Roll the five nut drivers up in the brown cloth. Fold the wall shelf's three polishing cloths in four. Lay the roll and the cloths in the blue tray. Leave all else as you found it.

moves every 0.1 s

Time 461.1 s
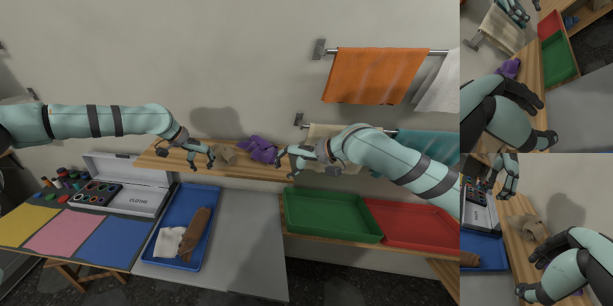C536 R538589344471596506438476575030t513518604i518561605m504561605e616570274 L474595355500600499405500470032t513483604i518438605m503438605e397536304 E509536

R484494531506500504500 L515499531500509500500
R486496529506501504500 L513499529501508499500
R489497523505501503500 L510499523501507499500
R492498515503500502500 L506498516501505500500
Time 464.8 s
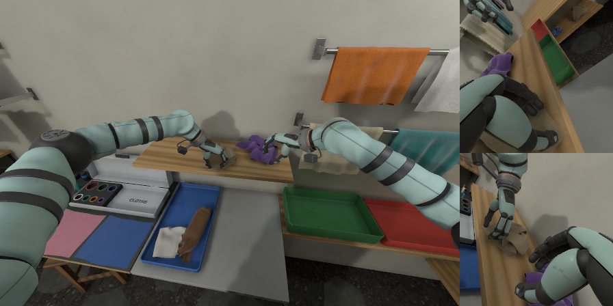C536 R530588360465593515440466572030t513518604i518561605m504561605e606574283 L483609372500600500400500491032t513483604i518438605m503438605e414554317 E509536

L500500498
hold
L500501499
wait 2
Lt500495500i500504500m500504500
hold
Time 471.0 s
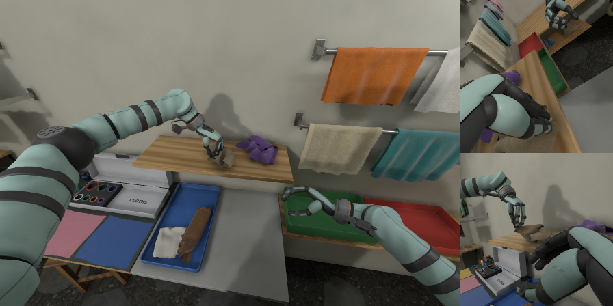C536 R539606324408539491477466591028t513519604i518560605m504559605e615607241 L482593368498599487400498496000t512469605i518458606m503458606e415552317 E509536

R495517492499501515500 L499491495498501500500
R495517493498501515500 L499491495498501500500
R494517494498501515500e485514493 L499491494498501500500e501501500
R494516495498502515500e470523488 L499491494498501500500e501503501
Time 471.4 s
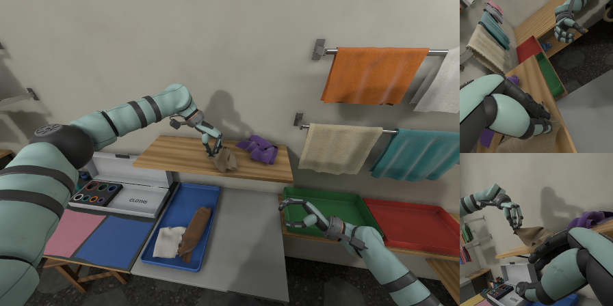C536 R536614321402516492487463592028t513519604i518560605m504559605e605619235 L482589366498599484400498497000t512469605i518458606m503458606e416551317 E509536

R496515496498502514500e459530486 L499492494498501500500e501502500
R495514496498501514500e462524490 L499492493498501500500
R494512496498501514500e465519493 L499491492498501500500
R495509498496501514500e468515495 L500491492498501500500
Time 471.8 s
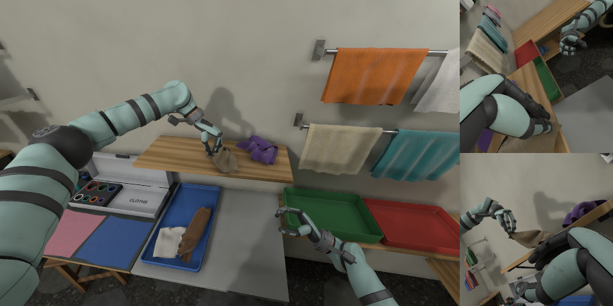C536 R535620320400493494497465594028t513519604i518560605m504559605e588630229 L482586363498598481400498499000t512469605i518458606m503458606e415551317 E509536

R496507499494499512500e473511498 L500492493498501500500e500502500
R496507499491497509500e482506499 L500492492498501500500e499504500
R496506500488496506500e491503500 L500492492498501500500e499502500
R497505500487495505500 L500492492498501500500
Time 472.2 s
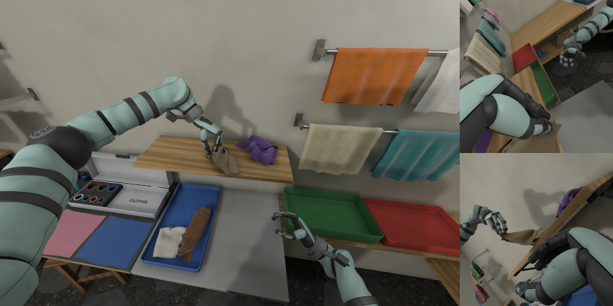C536 R533623320403479493499475597028t513519604i518560605m504559605e580634228 L482584361498598479400498500000t512469605i518458606m503458606e415551317 E509536

R497504499487495505500 L500492491
R497504499487495505500e501499501 L500492491499501500500
R496504499487495505500e496501500 L500492491498502500500
R496504499487496505500 L500492490
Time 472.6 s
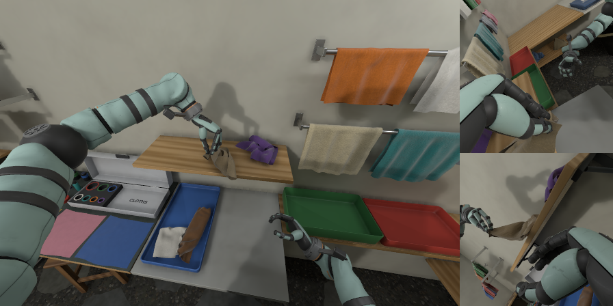C536 R531625320406468491491497600028t513519604i518560605m504559605e580633229 L482580357497597476400498502000t512469605i518458606m503458606e413550316 E509536

R496504500487496505500 L500493490498501500500
R496504500487495505500 L500493491497501500500
R496504499487495506500 L500493491
R497504499487495506500 L500494491498501500500
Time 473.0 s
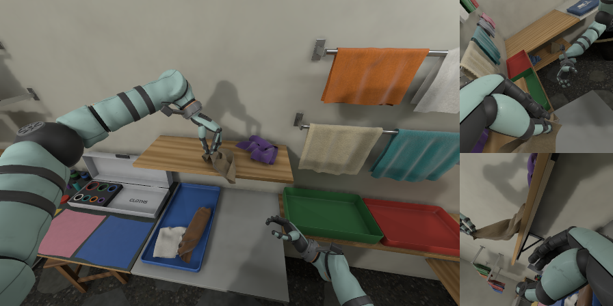C536 R530627321410458492484517597028t513519604i518560605m504559605e582633229 L482578353497596473400498503000t512469605i518458606m503458606e412548316 E509536

R496504499487495505500e503499503 L500494490498501499500
R496503500487495505500e499500502 L500494490498501499500
R496503499487495505500e501499502 L500495491498502500500
R496503499487495505500 L500495491
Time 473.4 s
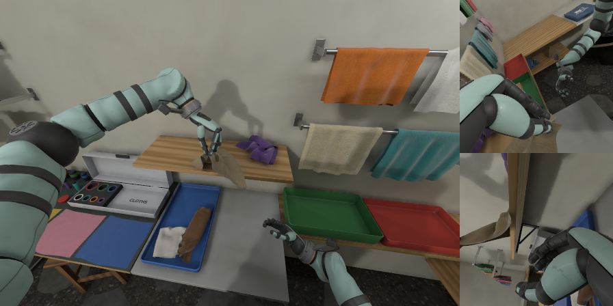C536 R528629321414449494474534590028t513519604i518560605m504559605e583632230 L482576349497595470400498505000t512469605i518458606m503458606e411548315 E509536

R496503500487495505500 L501495490498501500500
R496502500487495505500e502499503 L500495491
R497502499487495505500e498501501 L500496491498500500500
R496502499487495505500 L500496490497501500500
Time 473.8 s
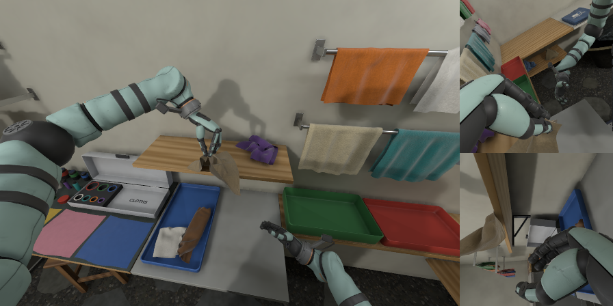C536 R527631321419442499464549579028t513519604i518560605m504559605e584632231 L482574346497595468400499506000t512469605i518458606m503458606e409547314 E509536

R496502500488496505500 L500496491
R498501500492498503500 L501497494499500500500
R500499499
hold
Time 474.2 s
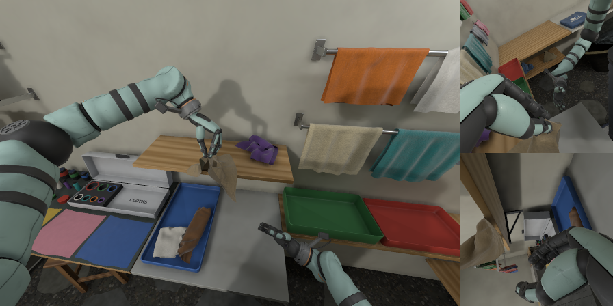C536 R526631322422438504458557571028t513519604i518560605m504559605e585631232 L483574343496594466400499507000t512469605i518458606m503458606e409547314 E509536

hold
hold
R498500499495497502500 L500497495499500500500
R496501500489495505500e500499504 L500496491498501500500
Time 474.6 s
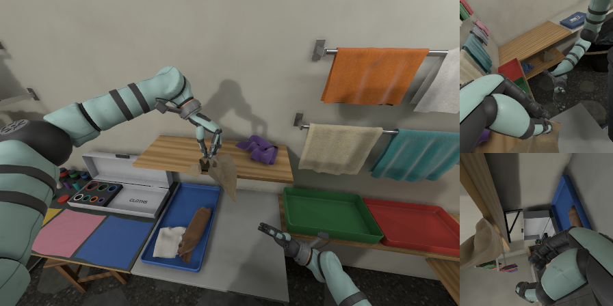C536 R525632322422437504456558568028t513519604i518560605m504559605e586631232 L483573343496594465400499507000t512469605i518458606m503458606e409547314 E509536

R496501500487495506500e497501503 L500496490498501500500e499506500
R496500500487495505500e500500503 L500496490498501500500e499509501
R496500500487495505500 L501496490498501500500e499507500
R496500500487495505500e501499504 L501496490498500500500e499506500
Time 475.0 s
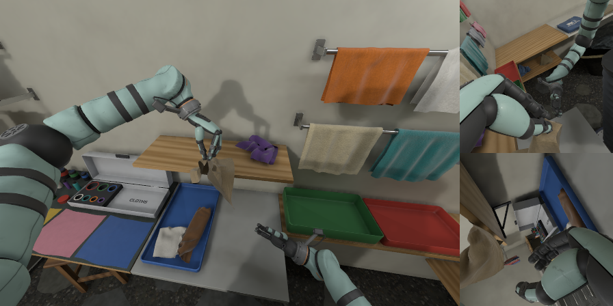C536 R524632322427432512446567552028t513519604i518560605m504559605e586631234 L483572339496593462400499508000t512469605i518458606m503458606e408549314 E509536

R496500500487495505500e498500503 L501497489498500500500e499507500
R496500500487496506500 L501497489498501500500e499506499
R496500500488496505500 L501498490497501500500e501507501
R497499500489496504500e500499505 L501498491e500507501
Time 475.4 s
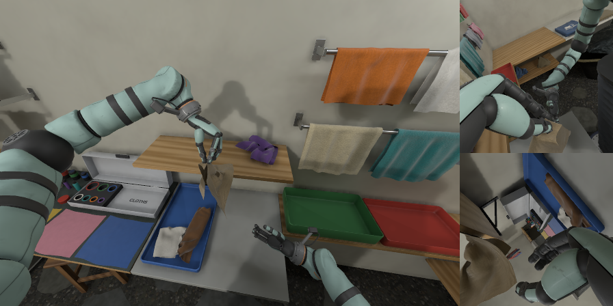C536 R522633323432430521438570534028t513519604i518560605m504559605e586631235 L483571335496591459400499509000t512469605i518458606m503458606e407552314 E509536

R498499500492497503500 L501498493e501505501
R498499500494498502500e496501502 L501498494499501500500
hold
hold
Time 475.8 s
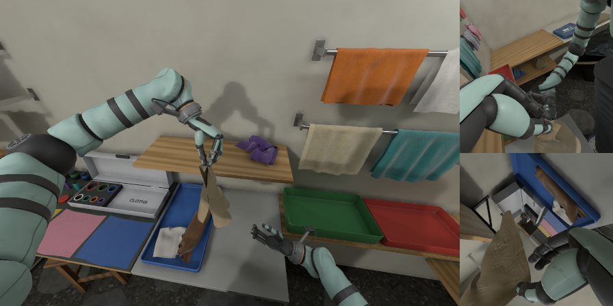C536 R521633324434430525434571525028t513519604i518560605m504559605e585631236 L484571333495591458400499510000t512469606i518458606m503458606e407554314 E509536

R501498499500500500500
hold
hold
hold
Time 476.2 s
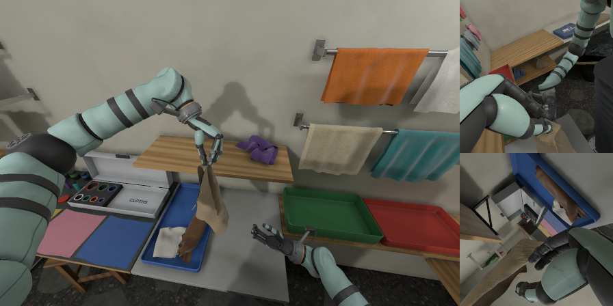C536 R522633324434430525434571525028t513519604i518560605m504559605e585631236 L484571333495591458400499510000t512469605i518458606m503458606e407553314 E509536

hold
hold
hold
hold
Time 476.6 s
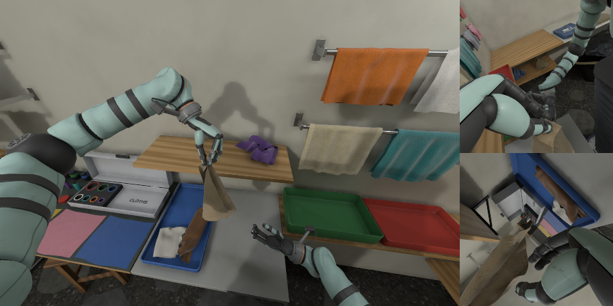C536 R522633324434430525434571525028t513519604i518560605m504559605e585631236 L484571333495591458400499510000t512469605i518458606m503458606e407553314 E509536

hold
hold
hold
hold
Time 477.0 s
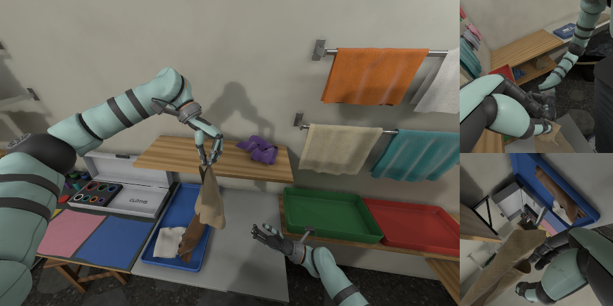C536 R522633324434430525434571525028t513519604i518560605m504559605e585631236 L484571333495591458400499510000t512469605i518458606m503458606e407553314 E509536

hold
hold
hold
hold
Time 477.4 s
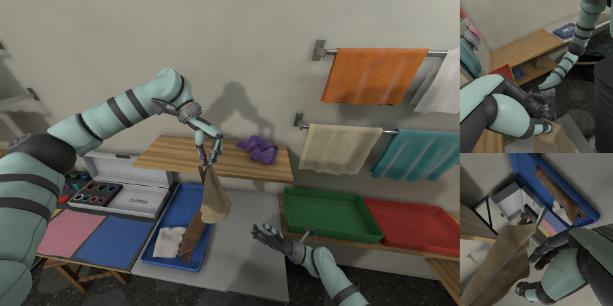C536 R522633324434430525434571525028t513519604i518560605m504559605e585631236 L484571333495591458400499510000t512469605i518458606m503458606e407553314 E509536

hold
hold
hold
hold
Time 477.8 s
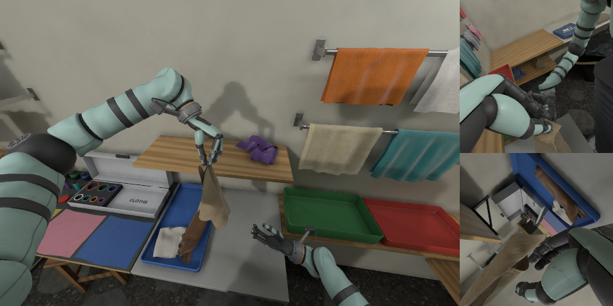C536 R522633324434430525434571525028t513519604i518560605m504559605e585631236 L484571333495591458400499510000t512469605i518458606m503458606e407553314 E509536

hold
hold
hold
hold
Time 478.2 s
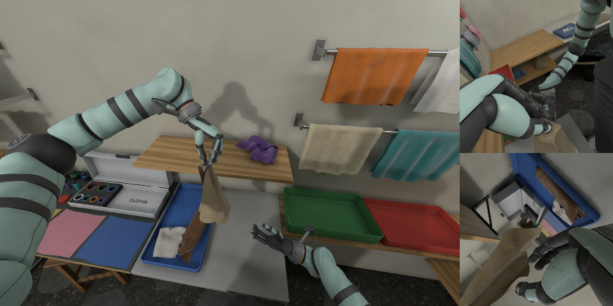C536 R522633324434430525434571525028t513519604i518560605m504559605e585631236 L484571333495591458400499510000t512469605i518458606m503458606e407553314 E509536

hold
hold
hold
hold
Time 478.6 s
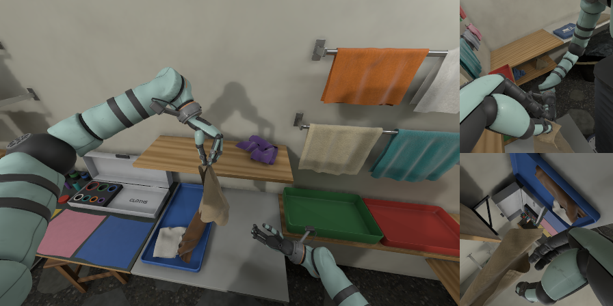C536 R522633324434430525434571525028t513519604i518560605m504559605e585631236 L484571333495591458400499510000t512469605i518458606m503458606e407553314 E509536

hold
hold
hold
hold
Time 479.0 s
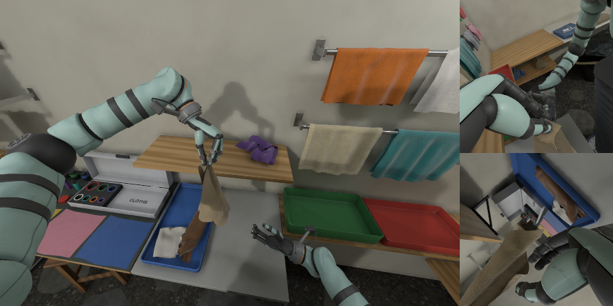C536 R522633324434430525434571525028t513519604i518560605m504559605e585631236 L484571333495591458400499510000t512469605i518458606m503458606e407553314 E509536

hold
hold
hold
hold
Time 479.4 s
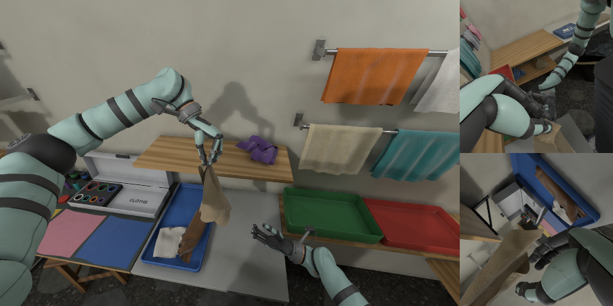C536 R522633324434430525434571525028t513519604i518560605m504559605e585631236 L484571333495591458400499510000t512469605i518458606m503458606e407553314 E509536

hold
hold
hold
hold
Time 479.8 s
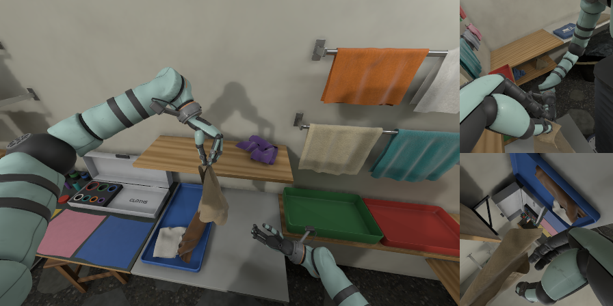C536 R522633324434430525434571525028t513519604i518560605m504559605e585631236 L484571333495591458400499510000t512469605i518458606m503458606e407553314 E509536

hold
hold
hold
hold
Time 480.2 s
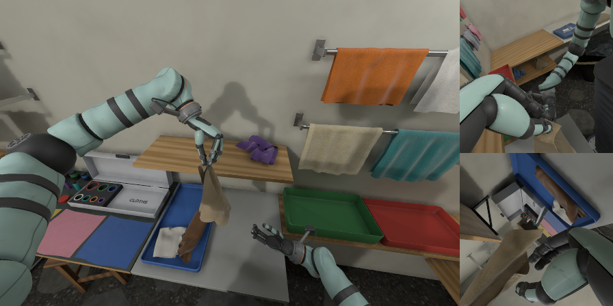C536 R522633324434430525434571525028t513519604i518560605m504559605e585631236 L484571333495591458400499510000t512469605i518458606m503458606e407553314 E509536

hold
hold
hold
hold
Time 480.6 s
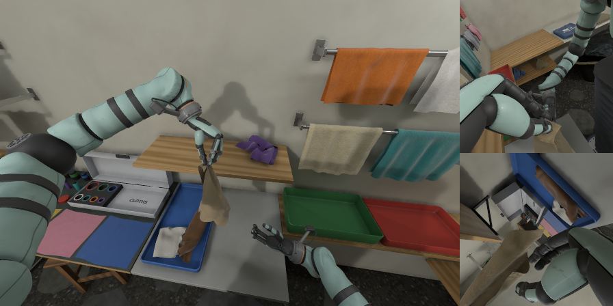C536 R522633324434430525434571525028t513519604i518560605m504559605e585631236 L484571333495591458400499510000t512469605i518458606m503458606e407553314 E509536

hold
hold
hold
hold
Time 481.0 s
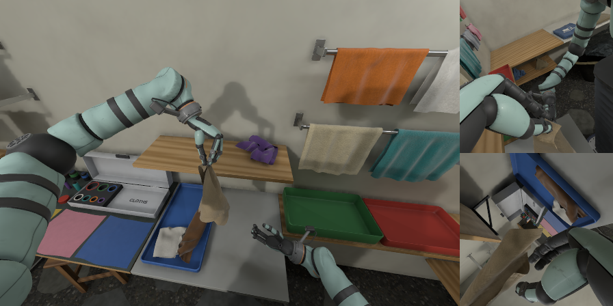C536 R522633324434430525434571525028t513519604i518560605m504559605e585631236 L484571333495591458400499510000t512469605i518458606m503458606e407553314 E509536

hold
hold
hold
hold
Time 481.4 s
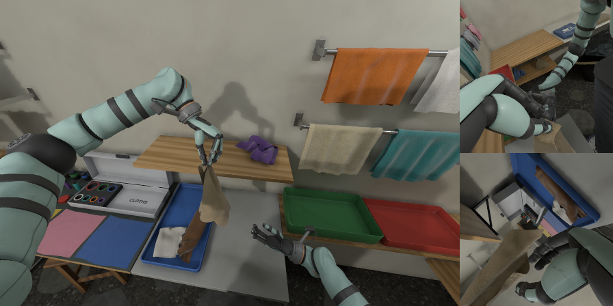C536 R522633324434430525434571525028t513519604i518560605m504559605e585631236 L484571333495591458400499510000t512469605i518458606m503458606e407553314 E509536

hold
hold
R498499499502501500500
R496498499505502499500
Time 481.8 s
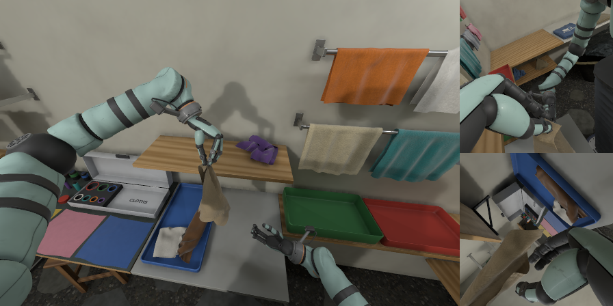C536 R521633324434429525434571526028t513519604i518560605m504559605e584631236 L484571333495591458400499510000t512469605i518458606m503458606e407553314 E509536

R494498500507504498500
R491498500508506497500
R490498501510506496500
R489497501512507496500
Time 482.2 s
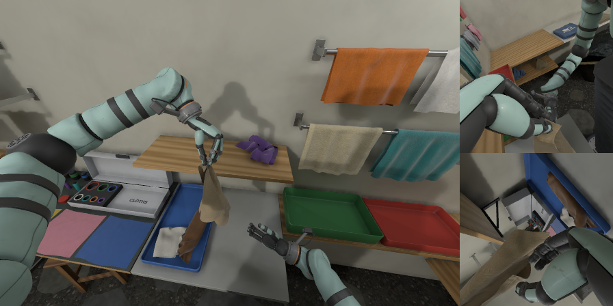C536 R518633324432429521440569540028t513519604i518560605m504559605e579633234 L484571333495591458400499510000t512469605i518458606m503458606e407553314 E509536

R489497502512507496500
R488497502511507496500
R488497502511507496500
R488496502512507496500
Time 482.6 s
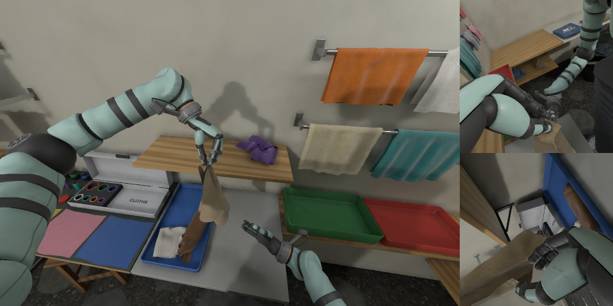C536 R512632325430430516449564558028t513519604i518560605m504559605e571635233 L484571333495591458400499510000t512469605i518458606m503458606e407553314 E509536

R488496503512507496500
R487495503512507496500
R487495503511507496500
R487495503511507496500
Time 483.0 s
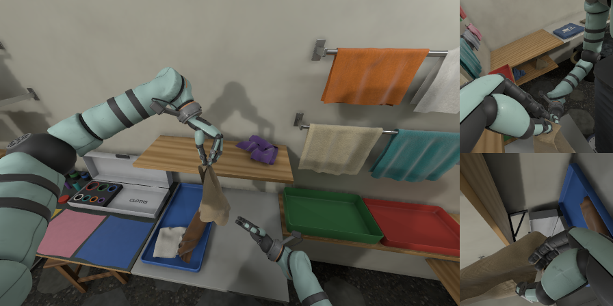C536 R507631327427432511460555574028t513519604i518560605m504559605e562636233 L484571333495591458400499510000t512469605i518458606m503458606e407553314 E509536

R487494503512508496500e482501502
R487494504512508497500e486500504
R486492505511507497500e489499507
R486490506511507496500e490498508
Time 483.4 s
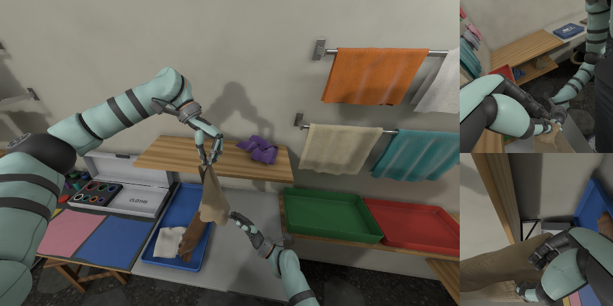C536 R501629329425435508471543585028t513519604i518560605m504559605e555636234 L484571333495591458400499510000t512469605i518458606m503458606e408553314 E509536

R486489505509506496500e492499508
R487487502507504497500e496499506
R489486497504502499500e503500503
R491487493e507500500
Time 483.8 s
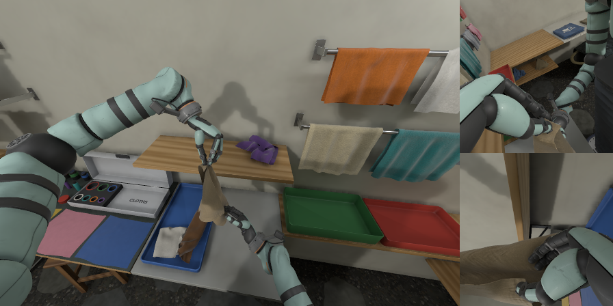C536 R495624331422438505480533592028t513519604i518560605m504559605e554636236 L484571333495591458400499510000t512469605i518458606m503458606e408553314 E509536

R494489492e506501498
R496492493e503501498
R498495496
hold
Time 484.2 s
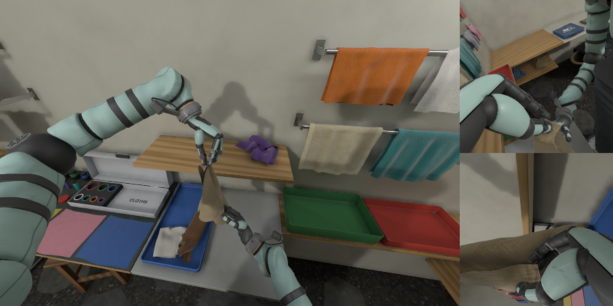C536 R492620328422437506480533592028t513519604i518560605m504559605e556636235 L484571333495591458400499510000t512469605i518458606m503458606e407553314 E509536

hold
hold
hold
hold
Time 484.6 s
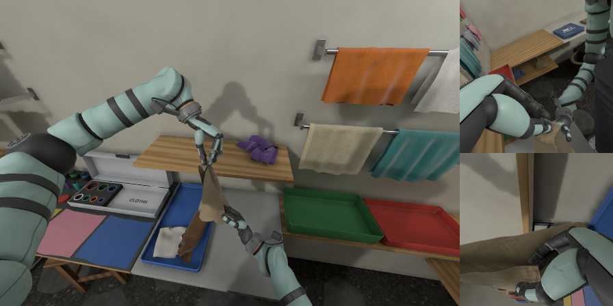C536 R492620328422437505480533592028t513519604i518560605m504559605e556636235 L484571333495591458400499510000t512469605i518458606m503458606e408553314 E509536

hold
hold
hold
hold
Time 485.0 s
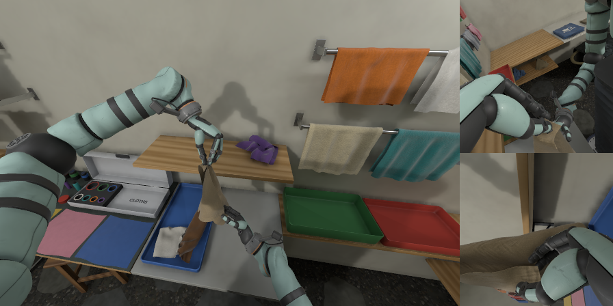C536 R492620328422437505480533592028t513519604i518560605m504559605e556636235 L484571333495591458400499510000t512469605i518458606m503458606e407553314 E509536

hold
hold
hold
hold
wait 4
